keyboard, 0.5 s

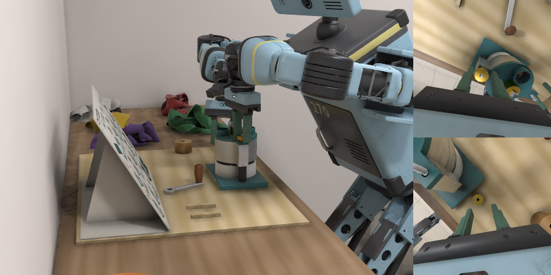R 41 462 1740, -11 94 -33, -95 1 33, 41. L 89 388 1511, 1 100 0, -43 0 90, 39. Base. Camera 536, 0 25 97, 100 1 0

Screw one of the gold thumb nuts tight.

L> k1 q61
